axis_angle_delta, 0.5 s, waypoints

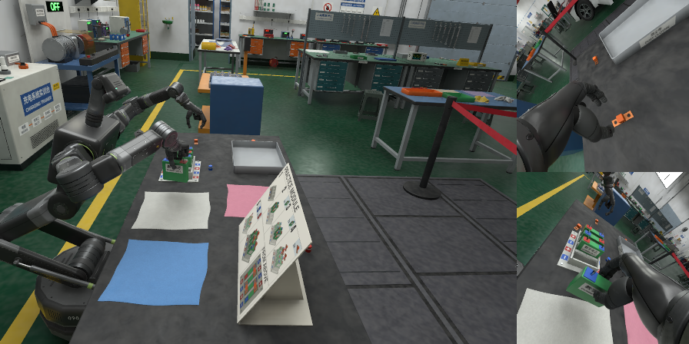R 461 -140 938, 3 17 -98, 21 96 18, 22, tips 15 27 124, 24 64 125, 7 65 125, -10 43 56, -22 42 51. L 477 451 900, 0 -1 -100, -99 -12 0, 49, tips 15 -15 124, 24 -79 125, 6 -79 125, -10 -41 66, -21 -39 59. Base. Camera 674 -1367 1513, 9 90 -44, 100 -6 8

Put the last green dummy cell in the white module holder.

right position: -0.8 10.5 -0.1; rotation: 0.03 0.02 1.00 12.7; gripper: 0.7; thumb: 0.2 2.0 -0.6; index: -0.2 -1.0 -0.3; middle: -0.1 -0.7 -0.3; ring: 0.0 0.0 0.0; little: 0.0 0.0 0.0
left position: 0.0 0.0 0.0; rotation: -0.69 -0.68 -0.26 0.1; gripper: 4.9; thumb: 0.0 0.0 0.0; index: 0.0 0.0 0.0; middle: 0.0 0.0 0.0; ring: 0.0 0.0 0.0; little: 0.0 0.0 0.0
